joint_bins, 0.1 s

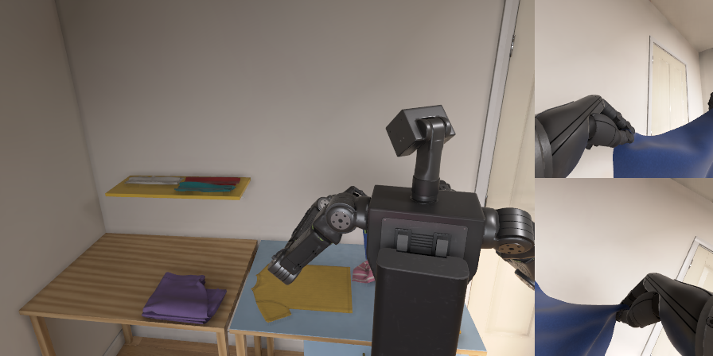R joints 34 31 -44 142 -4 -71 55, 477 -32 1312, 66 36 -66, 67 12 74, 0, tips 9 35 105, 15 41 105, 3 41 106, -11 38 102, -24 40 92. L joints 0 39 3 119 93 -32 1, 501 189 1258, 34 -85 -40, -81 -4 -59, 0, tips 12 -34 106, 20 -40 105, 6 -39 106, -8 -36 47, -18 -35 43. Torso joints 940. Base. Camera -947 55 1906, 87 33 -36, 34 -94 -5

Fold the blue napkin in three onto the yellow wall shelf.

125 124 127 126 120 125 131 0 128 128 128 128 128 128 128 128 128 128 128 128 128 128 128 133 131 126 128 122 127 129 0 128 128 128 128 128 128 128 128 128 128 128 128 128 128 128 128 128 128 128
